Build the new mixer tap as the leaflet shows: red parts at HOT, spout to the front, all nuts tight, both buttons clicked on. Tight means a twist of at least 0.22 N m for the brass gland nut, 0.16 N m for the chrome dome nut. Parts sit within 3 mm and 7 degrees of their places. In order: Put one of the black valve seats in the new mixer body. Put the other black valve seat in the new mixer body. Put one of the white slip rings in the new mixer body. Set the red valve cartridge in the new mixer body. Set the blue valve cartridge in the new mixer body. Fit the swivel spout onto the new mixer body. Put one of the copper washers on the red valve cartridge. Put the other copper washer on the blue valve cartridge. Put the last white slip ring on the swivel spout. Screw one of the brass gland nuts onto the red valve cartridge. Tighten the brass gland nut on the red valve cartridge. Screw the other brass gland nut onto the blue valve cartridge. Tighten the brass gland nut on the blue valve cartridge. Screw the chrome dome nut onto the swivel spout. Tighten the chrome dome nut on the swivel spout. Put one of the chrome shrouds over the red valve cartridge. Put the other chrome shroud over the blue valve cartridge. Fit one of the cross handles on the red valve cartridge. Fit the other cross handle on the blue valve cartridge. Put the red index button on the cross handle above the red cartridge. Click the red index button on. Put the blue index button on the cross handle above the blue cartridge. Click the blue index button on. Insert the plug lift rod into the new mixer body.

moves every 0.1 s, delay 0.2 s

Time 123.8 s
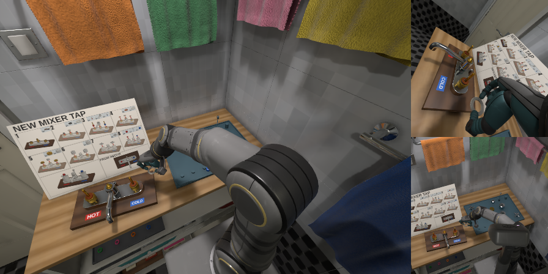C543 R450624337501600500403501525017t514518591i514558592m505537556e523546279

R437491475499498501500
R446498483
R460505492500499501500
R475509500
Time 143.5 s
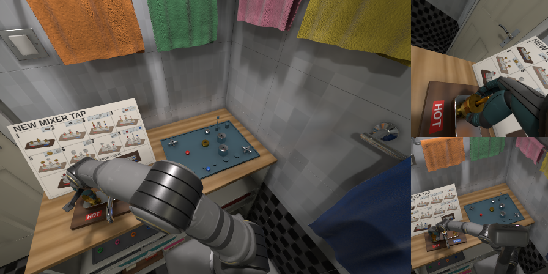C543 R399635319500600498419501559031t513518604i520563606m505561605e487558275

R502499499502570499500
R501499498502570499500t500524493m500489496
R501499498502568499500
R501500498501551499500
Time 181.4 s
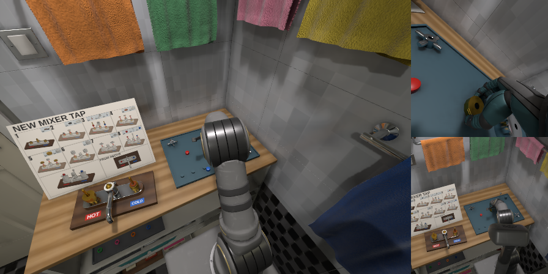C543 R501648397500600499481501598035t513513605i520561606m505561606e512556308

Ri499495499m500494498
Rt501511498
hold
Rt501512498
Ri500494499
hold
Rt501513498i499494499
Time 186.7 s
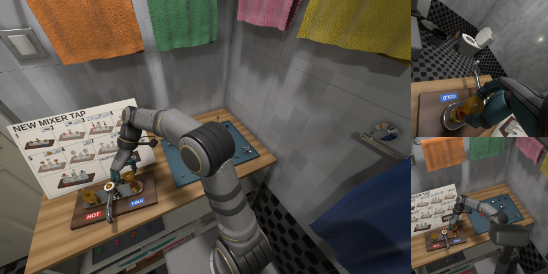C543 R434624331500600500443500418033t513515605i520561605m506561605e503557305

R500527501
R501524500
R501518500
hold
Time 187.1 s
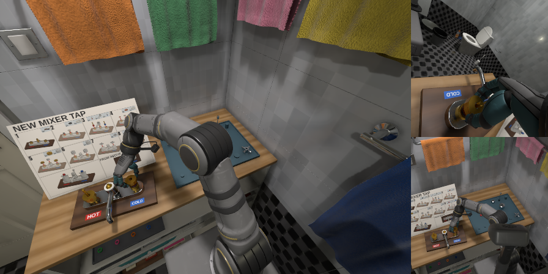C543 R434632331500600500443500417033t513515605i520561605m505560605e502559307

hold
hold
R500501500500514500500t501518496i499492499m500492498
R500501500500529500500t502525493i498489498m500489496
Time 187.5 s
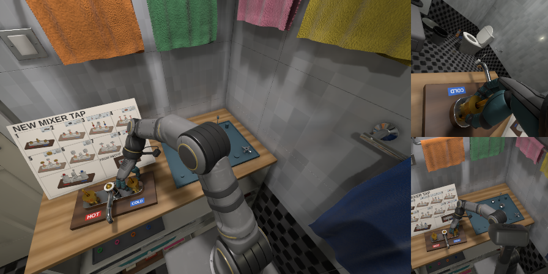C543 R434635331500600500443500418033t513515604i521561605m505560605e502559307

R500500500500548500500t502526493m500488496
R500500500500560500500
R501501500500568500500
R501501500500570500500
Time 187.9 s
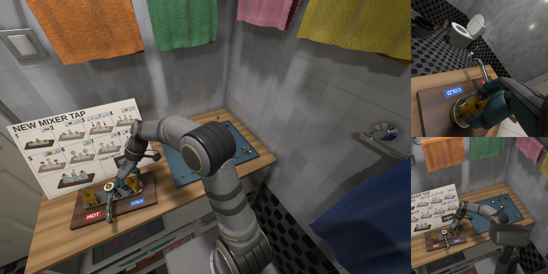C543 R434635331500600500420500440032t512515604i520560605m505560605e507554301

R501501500500563500500
R502501500500553500500
R502501500500544500500
R501501500500540501500t506525493i499489498
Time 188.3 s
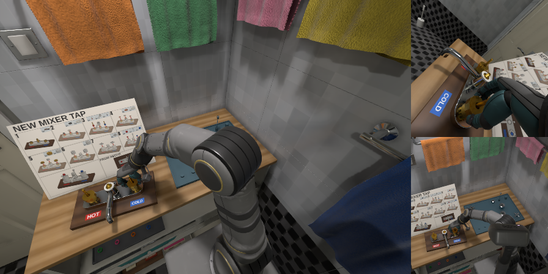C543 R434635331501600500400501501032t510516604i520560605m505560605e512549290

R501501499500536501500
R500501499499534501500i498487497
R500501498499532501500
R500501499500533500500
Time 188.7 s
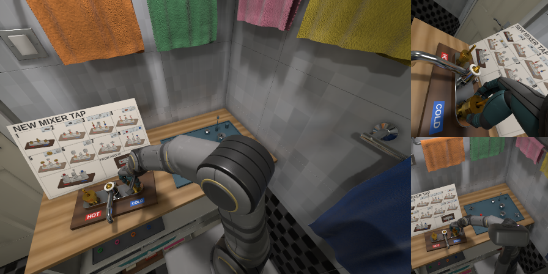C543 R434635331501600500413500550032t512517604i521562606m505561605e514547283

R500501499500540500500
R500501499500548499500
R500501499501557500500e472507493
R500501500501564500500
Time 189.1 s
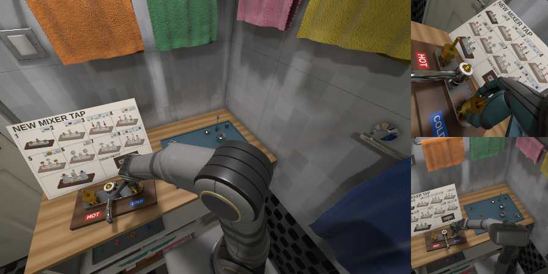C543 R434635331500600499433501575032t511517604i520562606m505562605e512547281

R500500499501569500500
R500500499501572500500
R500501499500563499500
R500501499500542499500
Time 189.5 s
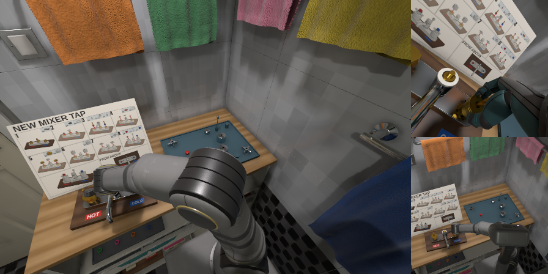C543 R434635331499600499493501600032t512517604i520562606m505561605e502550280

hold
hold
hold
hold
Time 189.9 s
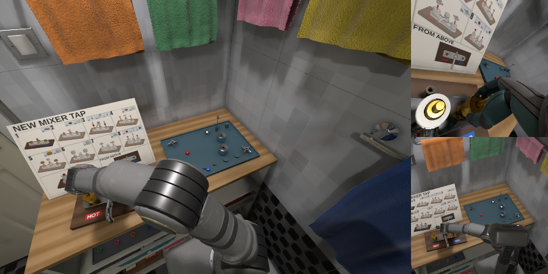C543 R434635331500600500547500588032t513517604i520562606m505561605e491556280

R500499501
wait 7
R500500500500497500500t502518496i499489498m500490497
R500501499500491500500t501506499i500496499m500496499
R500501499500473500500t500499500i500501500m500501500
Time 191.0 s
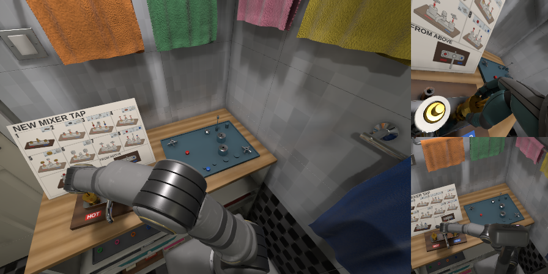C543 R434635331500600500547500588032t513517604i520562606m505561605e491556280

R500501499500455500500t500499500i500501500m500501500
R500500500500441500500t500498500i500502500m500502500
R500500500500435500500t500498500i500502500m500502500
R501499500500436501500t500497500i500503500m500503500
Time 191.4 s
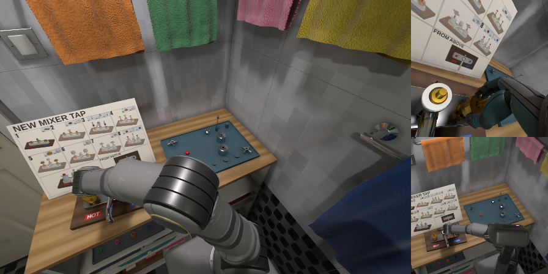C543 R434635331500600500510500599037t514515604i521564606m504564605e499551280

R501499499499439501500
R501499500499446501500
R500499501500454500500m501499500
R500499502501461501500i499500500
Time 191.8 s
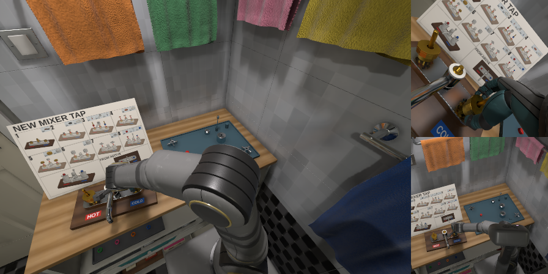C543 R434635330500600499445501583042t513512604i521567606m504567605e511547281

R501499502501465501500
R501499502501466500500e506500512
R501499502501465500500
R500499502500463500500
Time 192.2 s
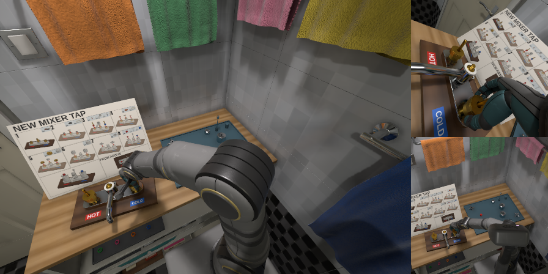C543 R434635331500600499418501558042t514512604i520567606m505566605e513547282

R500499501500460501500e501504524
R499498501499452501500
R499498500500443501500
R499498501500436501500t499500500
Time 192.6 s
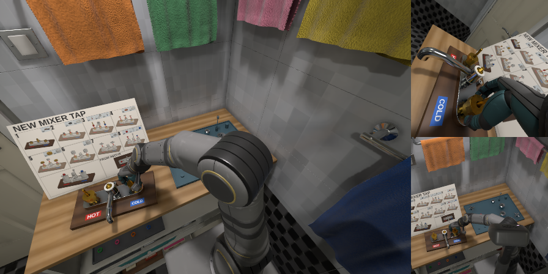C543 R434636331501600500401501514042t514512604i520567606m505566605e514548290

R500499501500433501500t499501500i500499500
R501500502499433501500
R501500502499438500500
R502501502499456500500
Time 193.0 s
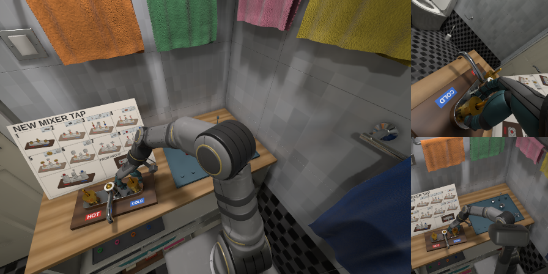C543 R434635331500600500416501445041t513512604i520566606m505565605e510554304

R501501501500476500500
R501500500500491500500
hold
R501499500
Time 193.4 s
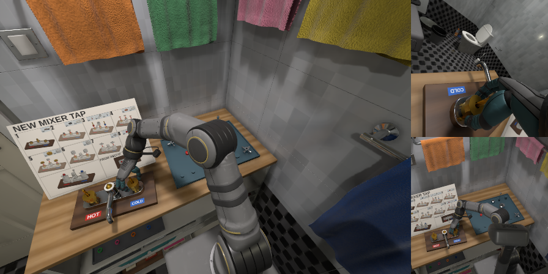C543 R434635331500600500443500418041t513512604i520566606m505565605e506560312

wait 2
R501500500500501500500t500503500i500496500m500496500
R500500500500505500500t500505500i500494500m500495500
R500500500500516500500i500494500m500495500
R500499500500530500500t500499500i500494500m500499500
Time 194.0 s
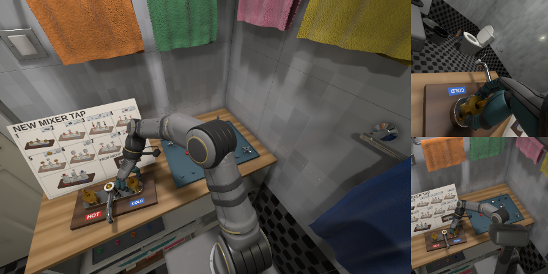C543 R434635331500600500443500418036t513514605i520563606m505563605e506560312

R501499500500547500500t501505499i500497499m500497499
R501499501500560500500t502516497i499494498m500493497
R501500501500568500500t503525494i499490497m500489496
R502500501500569500500t503526493i499489497m499489496
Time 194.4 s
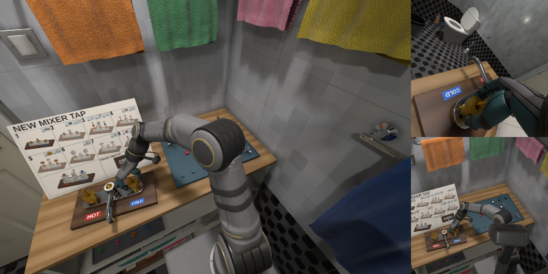C543 R434635331501600500419500441035t512513604i520560606m505561605e509556307

R502499501500561501500t503526493i499488497m499488496
R502499501500552500500i498488497
R502500501500544500500t503524494m500487496
R501500500500539500500i498487497m500486496
